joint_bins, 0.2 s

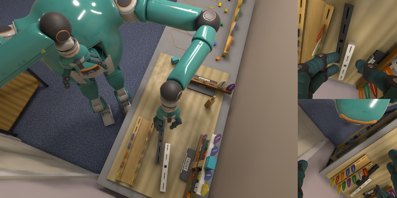R joints 123 45 -60 118 124 -97 4, 263 -15 381, 0 0 -100, -19 98 0, 126, tips 0 -75 146, 12 74 147, -12 74 147. L joints 88 70 -72 109 -97 71 129, 513 201 172, 27 -12 -96, 37 93 -1, 26, tips 0 22 145, 12 -21 147, -12 -21 147. Torso joints 469. Base. Camera 664 57 985, -34 15 -93, 41 91 -1

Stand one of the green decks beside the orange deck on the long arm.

127 128 128 128 128 128 128 255 128 128 128 128 128 128 128 128 128 134 99 127 110 127 126 107 52 128 128 128 128 128 128 128 128 128 128 128 128 128
